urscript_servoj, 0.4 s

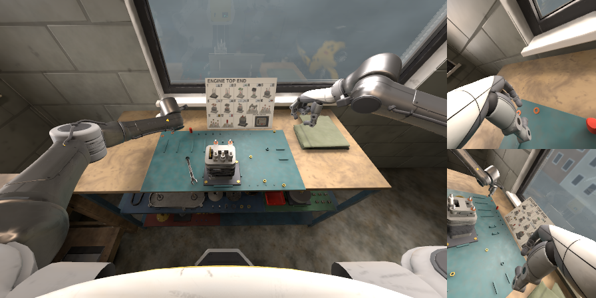R joints 46 81 -39 129 77 -60 26, 578 -294 299, 0 0 -100, 82 57 0, 14, tips 16 30 122, 18 72 124, 7 47 80, -11 44 71. L joints 62 41 -78 71 39 -77 106, 790 318 67, 0 2 -100, -63 -77 -2, 14, tips 16 -30 122, 18 -72 124, 6 -47 80, -11 -44 72. Torso joints 824. Base. Head 0 50. Camera 134 -1 668, 64 0 -77, 0 -100 0
servoj([0.8011, 1.4224, -0.6750, 2.2475, 1.3378, -1.0555, 0.4478]) # right
rq_move(221) # right
set_thumb([0.016, 0.030, 0.122]) # right
set_index([0.018, 0.072, 0.124]) # right
set_middle([0.007, 0.047, 0.080]) # right
set_ring([-0.011, 0.044, 0.071]) # right
servoj([1.0844, 0.7132, -1.3608, 1.2452, 0.6842, -1.3455, 1.8459]) # left
rq_move(222) # left
set_thumb([0.016, -0.030, 0.122]) # left
set_index([0.018, -0.072, 0.124]) # left
set_middle([0.006, -0.047, 0.080]) # left
set_ring([-0.011, -0.044, 0.072]) # left
set_torso([0.824])
set_base([0.000, 0.000, 0.0000])
set_head([-0.0015, 0.8731])

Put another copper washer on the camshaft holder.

servoj([0.7975, 1.4248, -0.6740, 2.2499, 1.3377, -1.0522, 0.4483]) # right
set_middle([0.007, 0.048, 0.080]) # right
servoj([1.0987, 0.5726, -1.3702, 0.9843, 0.6986, -1.3395, 1.8958]) # left
set_index([0.017, -0.071, 0.123]) # left
set_base([0.000, 0.000, 0.0001])
